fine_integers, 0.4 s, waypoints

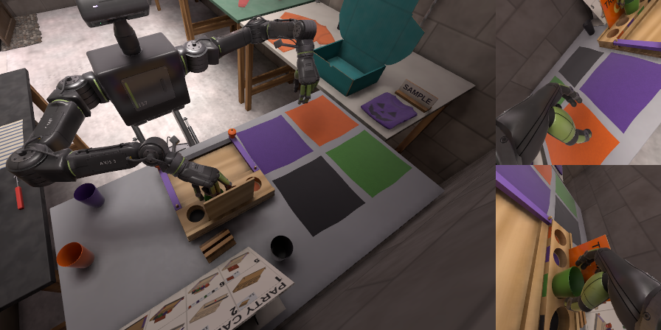R 570 8 93, 42 -1 -91, 46 87 20, 69, tips 15 5 124, 24 89 125, 6 89 126, -10 41 66, -22 39 60. L 385 497 144, 0 0 -100, -93 36 0, 56, tips 15 -11 125, 24 -82 125, 6 -82 125, -10 -41 66, -21 -39 60. Base. Camera 882 -80 725, -46 31 -83, 54 84 1
56973,838,9323,7079,26207,1434,6926,1499,471,12431,2402,8891,12537,638,8902,12562,-1016,4064,6644,-2151,3938,5952,38474,49734,14381,17778,-25880,-10,5625,1540,-1102,12463,2387,-8210,12541,611,-8244,12543,-970,-4053,6570,-2117,-3916,5965,0,0,0

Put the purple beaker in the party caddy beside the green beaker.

54361,-868,12669,7130,26191,1429,7546,1499,71,12431,2402,9292,12537,638,9302,12562,-1021,4062,6593,-2081,3949,5898,38457,49746,14383,17779,-25881,-6,5613,1546,-1111,12465,2384,-8216,12538,608,-8256,12543,-973,-4057,6586,-2089,-3918,5966,0,5,-1
